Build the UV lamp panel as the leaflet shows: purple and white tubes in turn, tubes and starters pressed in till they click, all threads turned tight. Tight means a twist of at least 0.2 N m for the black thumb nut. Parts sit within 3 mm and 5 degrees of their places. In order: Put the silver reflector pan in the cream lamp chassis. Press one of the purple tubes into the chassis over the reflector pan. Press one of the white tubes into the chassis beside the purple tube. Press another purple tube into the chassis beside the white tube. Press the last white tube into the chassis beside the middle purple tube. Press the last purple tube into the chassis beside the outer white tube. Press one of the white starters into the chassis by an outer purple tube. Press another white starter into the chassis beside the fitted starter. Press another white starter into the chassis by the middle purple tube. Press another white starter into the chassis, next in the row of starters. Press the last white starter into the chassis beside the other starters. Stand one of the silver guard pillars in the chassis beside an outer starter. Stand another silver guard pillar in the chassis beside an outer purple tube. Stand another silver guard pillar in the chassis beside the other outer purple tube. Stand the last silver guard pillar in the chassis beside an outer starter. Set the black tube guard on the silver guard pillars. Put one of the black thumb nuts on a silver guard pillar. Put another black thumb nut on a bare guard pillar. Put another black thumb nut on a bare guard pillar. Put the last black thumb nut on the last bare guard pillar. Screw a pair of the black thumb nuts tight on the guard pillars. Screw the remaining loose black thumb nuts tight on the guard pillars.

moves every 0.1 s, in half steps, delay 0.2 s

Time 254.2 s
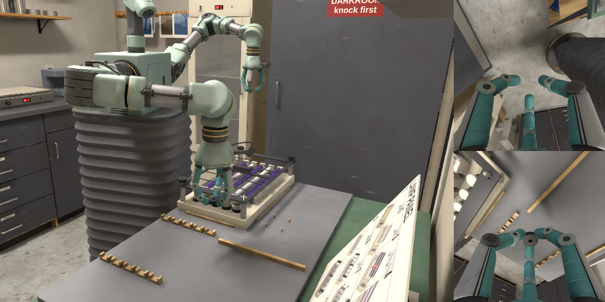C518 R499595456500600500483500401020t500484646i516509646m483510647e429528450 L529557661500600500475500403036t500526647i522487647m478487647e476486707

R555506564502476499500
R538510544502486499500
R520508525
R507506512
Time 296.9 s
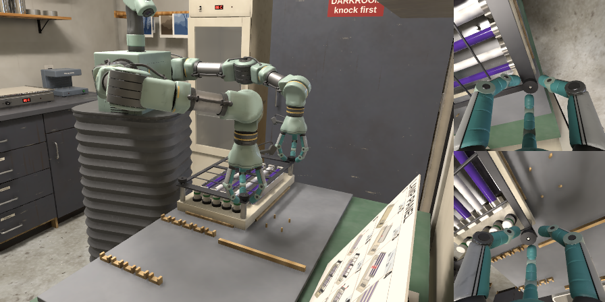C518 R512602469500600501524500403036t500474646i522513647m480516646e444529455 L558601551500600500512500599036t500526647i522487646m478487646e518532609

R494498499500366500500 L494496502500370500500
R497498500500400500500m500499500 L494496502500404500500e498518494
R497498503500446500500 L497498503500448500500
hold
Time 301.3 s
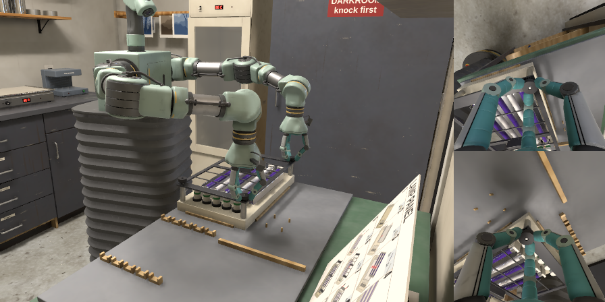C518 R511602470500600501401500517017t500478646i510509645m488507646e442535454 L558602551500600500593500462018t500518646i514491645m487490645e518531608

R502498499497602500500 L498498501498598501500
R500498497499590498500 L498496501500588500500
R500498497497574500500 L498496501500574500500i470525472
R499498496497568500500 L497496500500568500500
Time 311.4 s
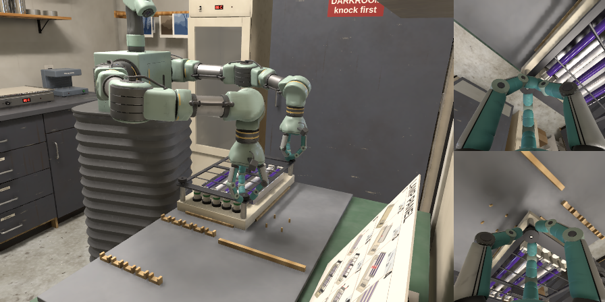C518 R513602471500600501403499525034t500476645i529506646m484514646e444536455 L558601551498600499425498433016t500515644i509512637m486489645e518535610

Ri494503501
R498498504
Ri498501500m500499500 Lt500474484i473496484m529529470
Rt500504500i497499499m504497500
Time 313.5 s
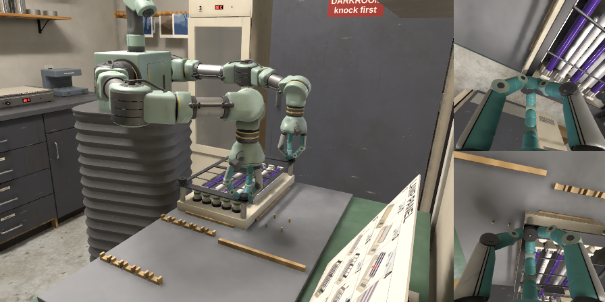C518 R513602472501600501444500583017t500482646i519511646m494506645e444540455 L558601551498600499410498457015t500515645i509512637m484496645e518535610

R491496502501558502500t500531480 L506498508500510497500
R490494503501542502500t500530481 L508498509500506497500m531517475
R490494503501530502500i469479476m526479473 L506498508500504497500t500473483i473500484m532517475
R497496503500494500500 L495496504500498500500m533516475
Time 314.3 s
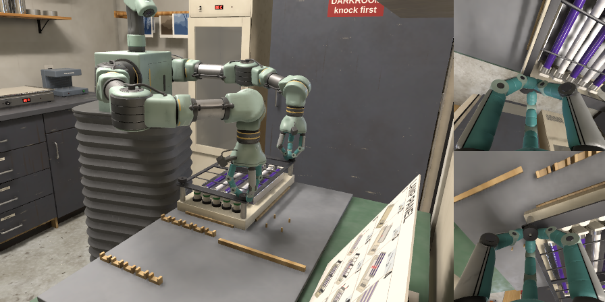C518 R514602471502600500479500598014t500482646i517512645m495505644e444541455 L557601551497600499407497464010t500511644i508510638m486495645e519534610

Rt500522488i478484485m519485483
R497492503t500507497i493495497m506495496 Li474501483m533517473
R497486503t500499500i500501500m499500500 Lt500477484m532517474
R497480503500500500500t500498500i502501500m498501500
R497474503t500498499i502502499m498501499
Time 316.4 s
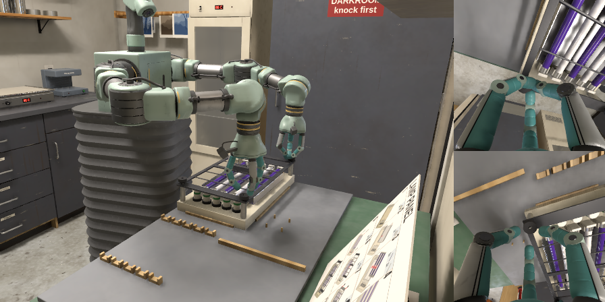C518 R514596471502600500479500598036t500474647i523513646m478513647e444538455 L557601551497600499407497464010t500511643i509509638m486494645e518534610

R500496500500364500500
R500496500500358500500
R498496501500356500500
R500496503500356500500
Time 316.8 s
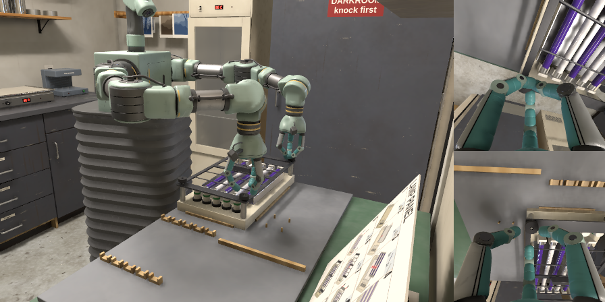C518 R514596471502600502429500571036t500474647i523513646m478513647e444536455 L557601551497600499407497464010t500511643i509509638m486494645e518534610

R500496503500356500500
R501498502500356500500
R500498500500356500500
R498498501500358500500
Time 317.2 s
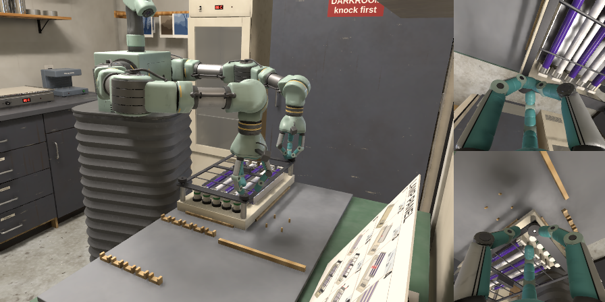C518 R514596471499600502402500480036t500474647i523513646m478513647e446532456 L557601551497600499407497464010t500511643i509509638m486494645e518534610

R498498501502358499500
R500498503502356499500
R500500503500356500500
R500500503500356500500
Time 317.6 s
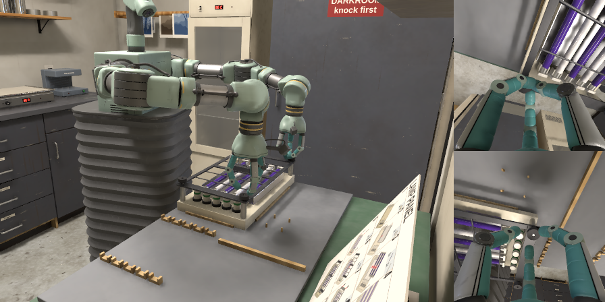C518 R514596471498600502444500417036t500474647i523513646m478513647e446529456 L557601551497600499407497464010t500511643i509509638m486494645e518534610

R500500503500356500500
R498500501500356500500
R498498501500356500500
R498498501500366500500
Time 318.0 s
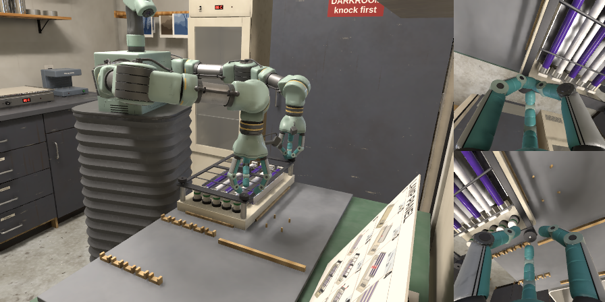C518 R514597471498600500528500404036t500474647i523513646m478513647e447526457 L557601551497600499407497464010t500511643i509509638m486494645e518534610

R500498500500406500500
hold
R500498503500488500500
R500498503
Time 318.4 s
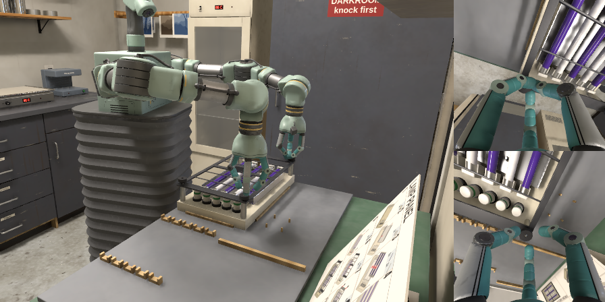C518 R514597471499600498585500447036t500474647i523513646m478513647e447524457 L557601551497600499407497464010t500511643i509509638m486494645e518534610

hold
R497500500
R491506495
R485514491
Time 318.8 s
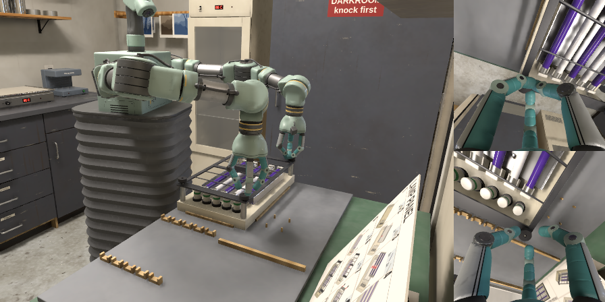C518 R514597471499600498586500449036t500474647i523513646m478513647e447525457 L557601551497600499407497464010t500511643i509509638m486494645e518534610

R485520491
R490522498
R496514501
hold
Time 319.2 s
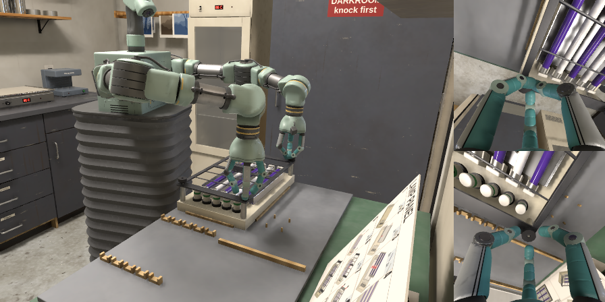C518 R512600470499600498586500449036t500474647i523513646m478513647e445526456 L557601551497600500407497464010t500511643i509509638m486494645e518534610

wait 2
L497498503500500500500
hold
Lt500476484i472502482
Lm531519474
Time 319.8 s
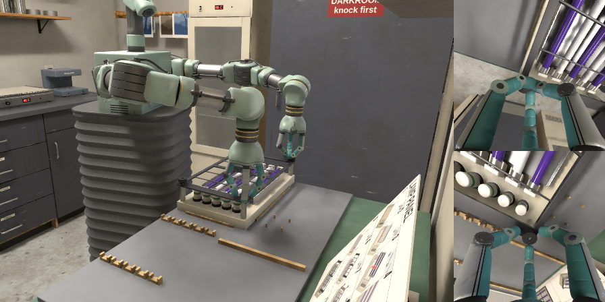C518 R512601470499600498586500449036t500474647i523513646m478513647e445527456 L556601551497600499407497464009t500510643i509509638m487494645e519534610

Lt500479487i474505483m529517477
L503498500500496497500t500491495i488502494m514509492
L506500501500488497500t500501500i501500500m499500500
L507500499500458497500t500503500i502499500m498499500
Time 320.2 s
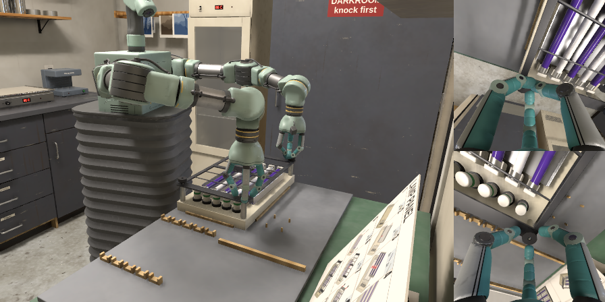C518 R512601470499600498586500449036t500474647i523513646m478513647e445527456 L556601551497600499407497464009t500510644i509509639m487493645e519534611

L506500501500418497500t500503499i504497500m498499499
L504500502500384500500t500504499i505496500m498499499
L501498504500370500500t500509501i511487505m494497500
L499498506500366500500t500511502i514484508m493496500
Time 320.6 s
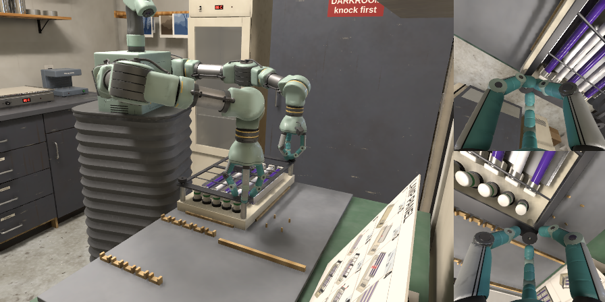C518 R512601470499600498586500449036t500474647i523513646m478513647e445527456 L557601551498600499428498431018t500516644i513509637m483491646e519535610

L498498507502368499500i513477509
L498500507502368499500i512477508m498498501
L495498504500368500500t500501501i505483504
L497498503499368498500i498497501e498520494
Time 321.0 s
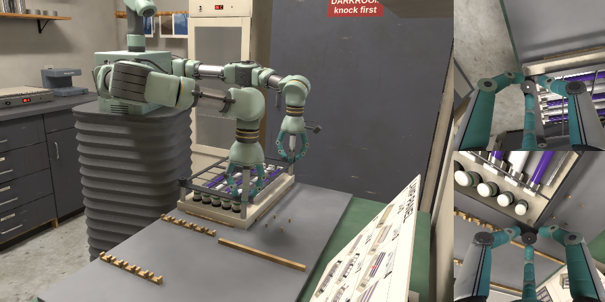C518 R512601470499600498586500449036t500474647i523513646m478513647e445527456 L558601551500600499501499400038t500526646i526488646m477487646e519536611

L497498503499368498500i494503499
L497498503500370500500i494506499
L497498503500370500500
L495498504500400500500
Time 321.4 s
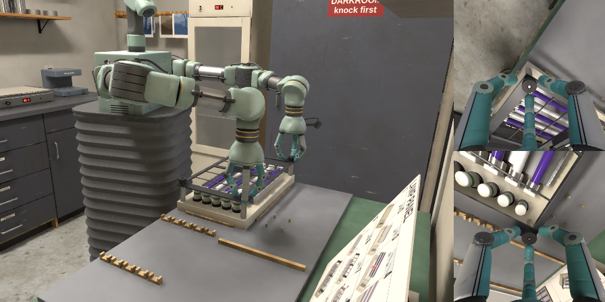C518 R512601470499600498586500449036t500474647i523513646m478513647e445527456 L558601551501600499579498439037t500526647i523486647m477487647e519538612

L495496504500444500500
hold
hold
hold
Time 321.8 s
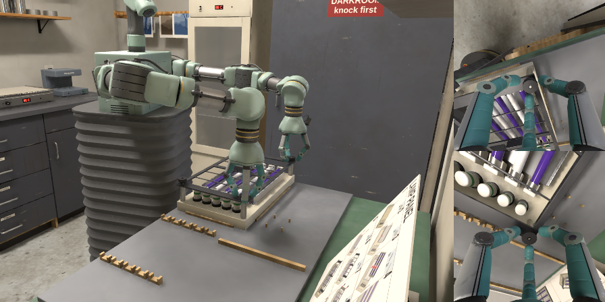C518 R512601470499600498586500449036t500474647i523513646m478513647e445527456 L558601551501600499595498470036t500526647i522487647m478487647e519539612

hold
L497498503
Le494518489
hold
Rt500506500i496498500m504498500 Lt500495500i495503500m505503500e494522489
R500498503
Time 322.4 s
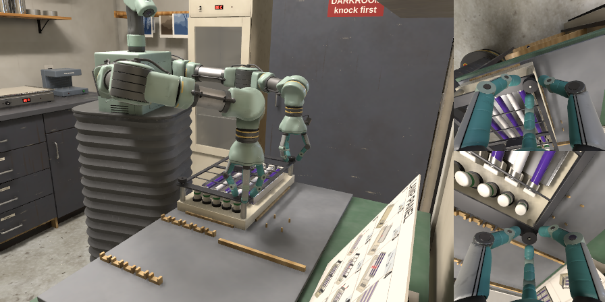C518 R512601470499600498586500449036t500474647i523513646m478513647e445527456 L558601551501600499595499470036t500526647i522487647m478487647e519541612

Rt500506500i496497500m504498500 Lt500495500i495503500m505503500
R500496503500502500500t500506500i496497500m505498500 L498498504500504500500t500499500i495503500m505503500
R498496504500506500500t500501499i496497500m504498500 L495498504500506500500t500501500i495503500m505503500
R500496503500508500500t500500499i496498500m504497500 L495498504500510500500i499501500m505503500
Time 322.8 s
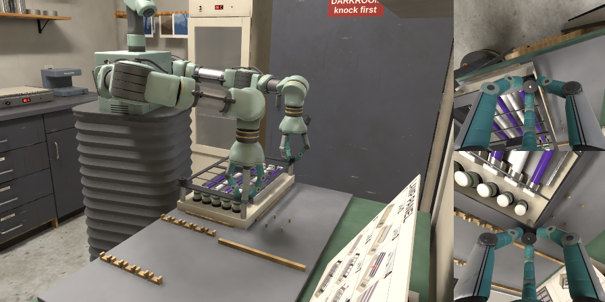C518 R512601470499600498586500448026t500480647i519511646m482510647e445527456 L558601551501600500595498469025t500522647i517490647m483490647e519542611

R498498501500514500500t500502499i499500500m501499500 L497498503499514498500t500498499i497501499m502501499
R498498501500520500500t500515494i486492492m515491492 L498498504499520498500t500485494i483509490m515508491
R497498503500532500500t500527486i473485481m528484480 L498498504500526500500t500476489i472516481m526514481
R500496503499548498500t500533480i464480470m536479469 L498496504500534500500t500477488i471517479m527515480
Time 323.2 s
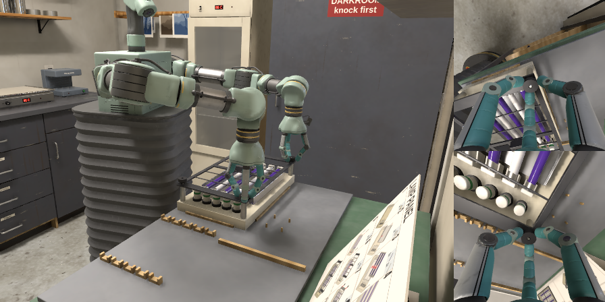C518 R512601470498600499580501440021t500482647i516508646m485510647e445527456 L558601551502600499592498460021t500521646i515491647m485493646e519542612

R498496501499560498500t500531480m534478470 L498496504500538500500i473517481
R500494503499566498500t500530481i464484472 L497496503499540498500t500479489m528512481
R500494503500568500500i462487472m530475471 L497494503500540500500t500478488i474520479m531511479
R503494503500568500500i460490472m528473472 L497494503500540500500t500475486i472523475m535512475
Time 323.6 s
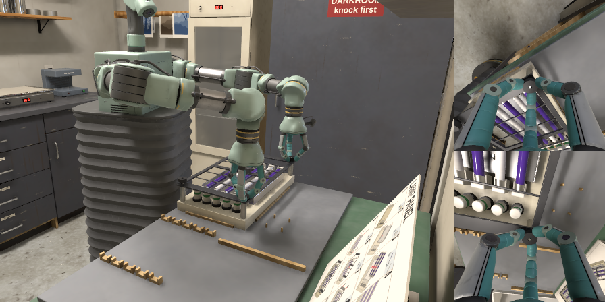C518 R512602470498600499559500419019t500484646i519503645m490513645e445528456 L558602551502600499582498443019t500519646i512489646m484496646e519541612

R503494503500562500500i459491471m526471472 L497494503500536500500t500473483i470525471m537513471
R504494502499546498500i459492471m525470472 L496494501500528500500t500471482i470527470m539514469
R501494502499534498500i458493471m525469472 L496494501498520501500i472528471
R501494502499526498500 L496494501498516501500m539513469
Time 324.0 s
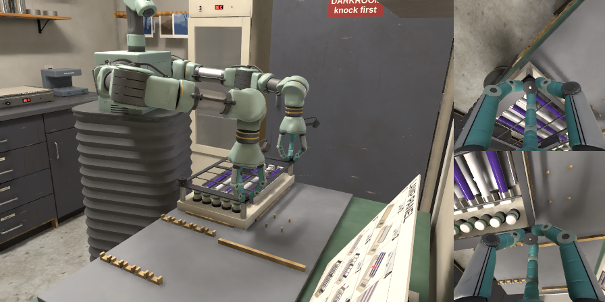C518 R512602470497600500526501403019t500484646i519502645m491514645e445529456 L558602551501600499568498426018t500519646i509487645m484495646e519540612

R497496503500500500500t501529481i458495471m525467471 L497496503500500500500i474530472
R497496503500490500500
Rt501529481i457496471m524466471 Lt499472483i475531472m540512469
Rt501529482
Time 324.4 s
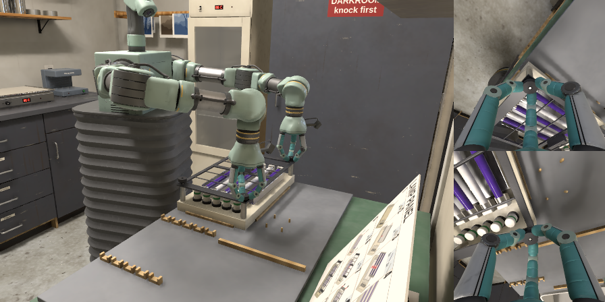C518 R512602470497600500522501402018t500484646i519503645m490513645e445529456 L558602551501600499566499425018t500519645i509487645m484496646e519540612

Rt501529481i457496471m525466470 Lt499472483i475532472m541512469
Rt501529481m525465470
R497496503500514500500t502529482i457497471m524465470 L497496503500512500500t499471482i475533471m541511468
R497496503500528500500t502529482 L497496503500526500500
R497496503500540500500t502529482i457497471m525465470 L497496503499542498500
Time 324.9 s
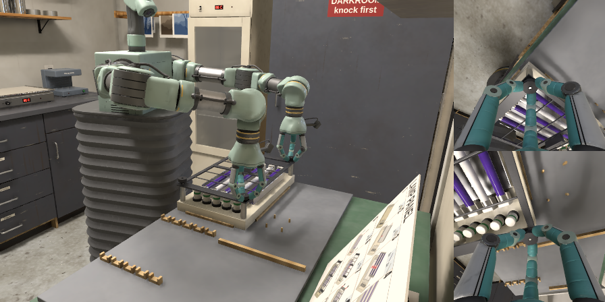C518 R512602470497600500523501403018t500484646i518504645m489513645e445529456 L558602551501600499566499425018t500519645i509487645m484495646e519540612

R497498503500544500500t502529482i457497471 L495496504499548498500t499471483i476534471m541510469
R497498503500542500500t502529482i457497471m525464469 L495496504499552498500t499471483i476535471
R497498503498542501500t502529481 L497496503500552500500t499471482i477535471
R497496503498534501500t502530481i466484474 L496496501500544500500t498471482i477535471
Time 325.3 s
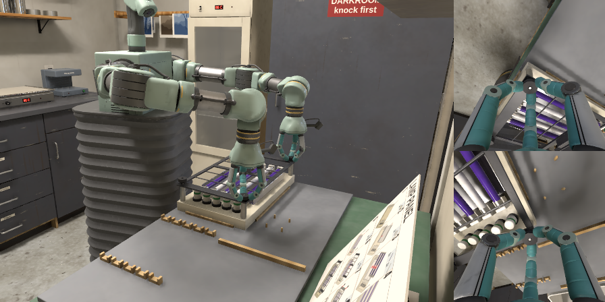C518 R512602470497600501502501400018t500483646i513512645m488512645e445530455 L558602551501600499547498412018t500519646i509487645m485494646e519540612

R505496496496526498500t500528482i496478492m531490477 L496496501500534500500t498471482i477535471
R501494492499518498500i504483501m528502483 L496496501500524500500t498471482i477535471
R497498500500498500500t500523485m527507488 L496498501500496500500t498470481i478535471
Rt500523485i498489496m528505486 Lt498470481
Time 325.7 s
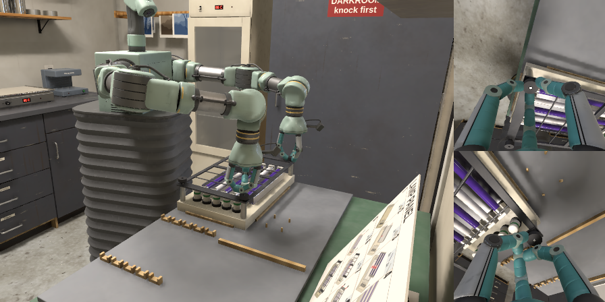C518 R511602472496600502484501401013t500492643i484503628m492483635e445531456 L558602552501600498525498403018t500520646i509488645m486493646e519539612

Rt500524484i494489492m530503483 Lt498470482i479536472m539512470
Rt500523485i492488491m532501481 Lt498470481
Rt500524484i491487490m533501480 Lt498470481m537513470
R498494488t500524484i491489489m532499479 Lt498470481m537514471
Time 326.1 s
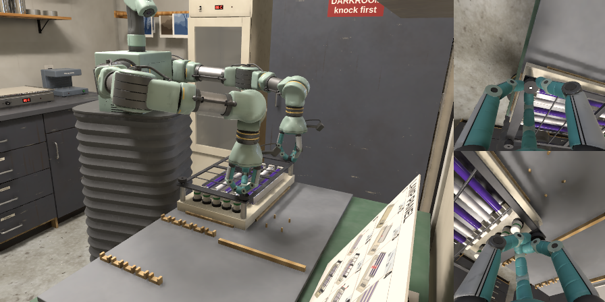C518 R511602473496600502486502401006t500496643i488500633m491485638e446531456 L558602552500600498530498405017t500520646i510489645m488491646e519539612

R498492488t500515490i500494497m524503487 Lt498470481m536514471
R497488487t500495499i519505508m504514500 Lt498470481
R497482487t500481502i533514512m487524506 Lt498469481i479536471
R497476490t500481502i533514512m483525507 Lt498470481
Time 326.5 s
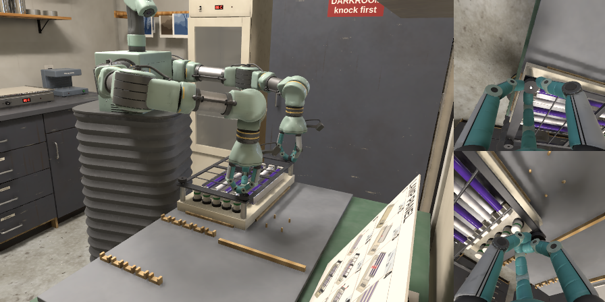C518 R511602473496600502486502401005t500495645i490501635m490486640e445531456 L558602552500600498530498405017t500520646i510490645m488491645e519539612

R499472496t500484502i531515510m485519506 Lt498470482m535514472
R500476500i524511506m492510502 Lt498470481
R501482502t500496500i517507503m499505500 Lt498470481m535515472
R500488503i503500501m501503500 Lt498470481
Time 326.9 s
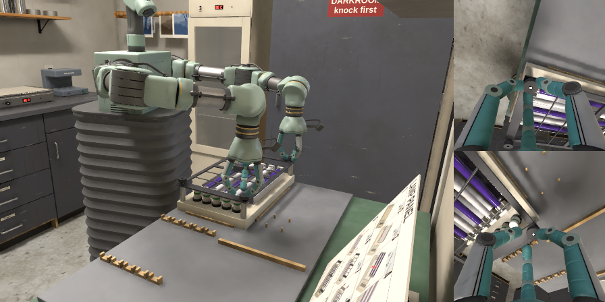C518 R511598471496600502486501401038t500475647i524515646m475510646e445529455 L558602552501600498530498405018t500520646i510489645m488490645e519539612

Ri495497500 Lt498470481
Ri492496499m501500500 Lt498470482i480537472
Lt498470481
Lt498470481m534515472
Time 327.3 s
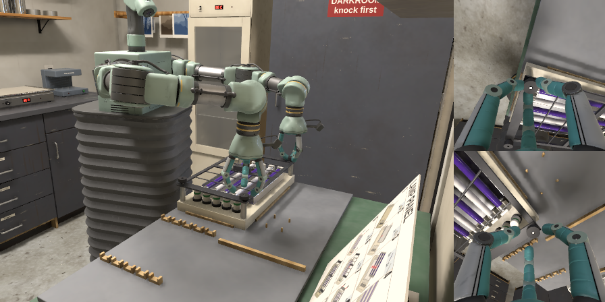C518 R511597471496600502486501401040t500474647i526515647m476513646e445528456 L558602552500600498530498405018t500520645i510489645m488491645e519539612

Rt500501500i498499500m501500501 Lt498470481
R497496503 Lt498470481
Lt498470481
Lt498470481m534516473
Lt498470481i480537473
Lt498470481
Lt498470481
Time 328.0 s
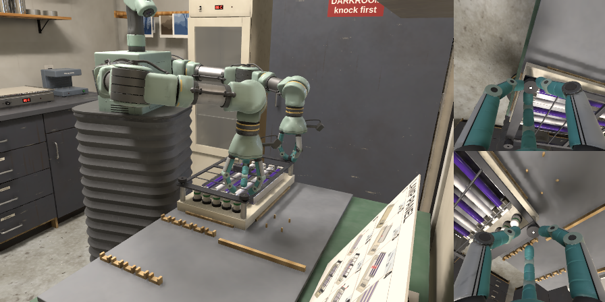C518 R511596471496600502486501401036t500474647i523513647m477513647e445528456 L558602552500600498530498405018t500520645i511489646m488491645e519539612

Lt498469481
R497496503500476500500 Lt498469481
R497496503500434500500 Lt498469481
R497494503500396500500 Lt498470481i481536473
R500496503500378500500 Lt498470481m533517473
R500498503500374500500 Lt498469481
R498502501500374500500 Lt498469481
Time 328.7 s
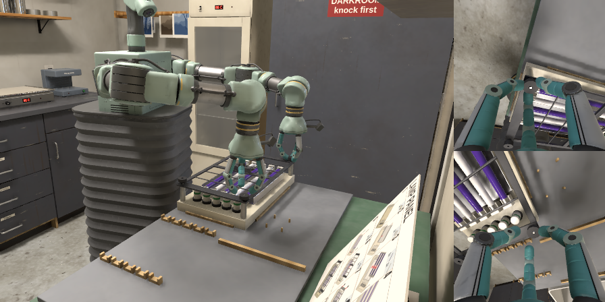C518 R511596471496600500527501404036t500474647i523513647m477513647e445526456 L558602552500600498530498405018t500520645i511489646m488491645e519539612

R497500503500396500500 Lt498469481i481536474
R497500503500438500500 Lt498469481
Lt498469481
Lt497469481
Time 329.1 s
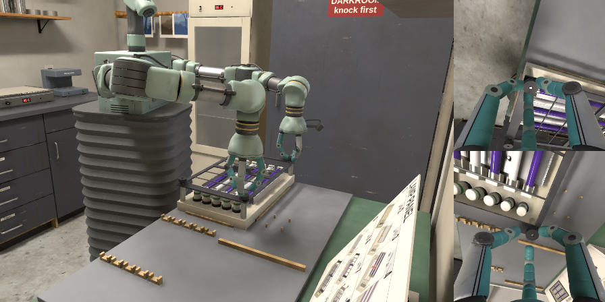C518 R511597471497600497583501444036t500474647i523513647m477513647e445524456 L558602552500600498530498405018t500520646i511489646m488491645e519539612

Lt497469481
Lt497469481m533517473
R502500499 Lt497469481
R505508493 Lt497469481
R505516491 Lt497469481i482536475
R504520492 Lt497469481
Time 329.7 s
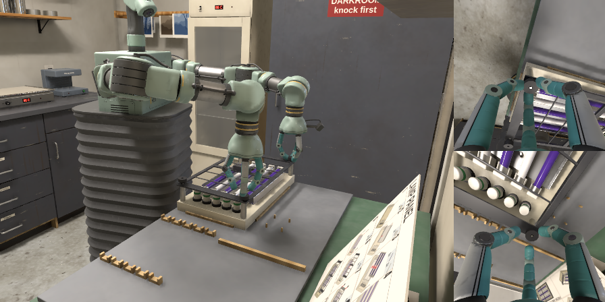C518 R511597471497600497586501448036t500474647i523513647m477513647e445525456 L558602552501600498530498405018t500520646i511490646m488491645e519539612

R500516497 Lt497469481m533518473
R498508501 Lt497469481
Lt497469481
Lt497469481i482535475
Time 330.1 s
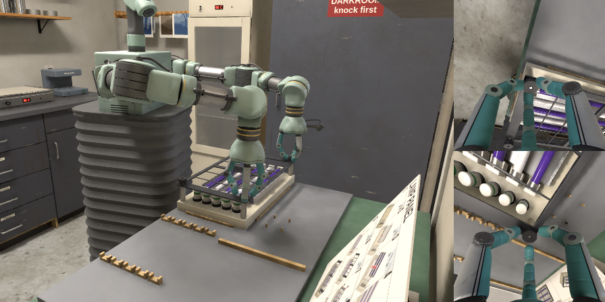C518 R512601470497600497586501448036t500474647i523513647m477513647e446526456 L558602552500600498530498405018t500520646i511490646m488491645e519539612

Lt497469480
Lt497469481
R500498503 L497498503500500500500t497469481
Lt497469481
Lt497469481i483535476
Lt497469480
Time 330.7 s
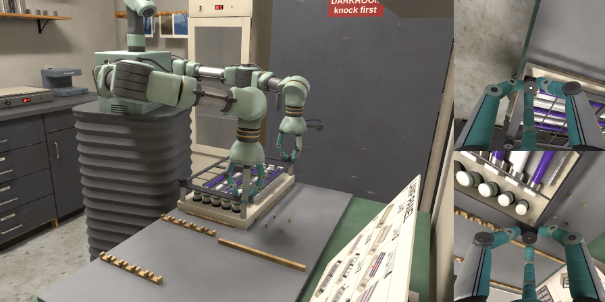C518 R512601470497600497586501448036t500474647i523513647m477513647e446526456 L558602552500600499531498405017t500520646i511490646m488492645e519539612

Rt500505500i496497500m505497500 Lt498480490i484521486m522512486
Lt500496499i498504499m504502499
Rt500505500i496497500m505497500 Lt500501500i501500500m499499500
R498496501500502500500t500505500i495498500m505497500 L497498503t500502500i503500500m499499500
R498496501500504500500t500505500i495498500m505497500 Lt500503499i504500499m498498499
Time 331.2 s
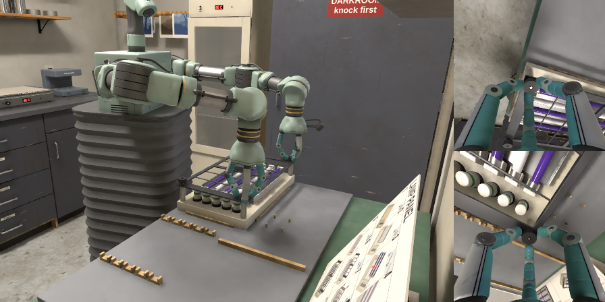C518 R512601470497600497586501448028t500479647i520511647m481511647e446526456 L558602552501600499531498405020t500521646i510488646m486491646e519539612

R498496501500508500500t500501500i495498500m505497500 Lt500503500i504500500
R498496501500512500500t500504498i495497498m505497498 Lt500503500m498499500
R497498503500520500500t500517492i480489488m519489488 Lt500500501i502500500
R497498503500530500500t500528484i468483476m531482476 Lt500498500i505499500m496498500
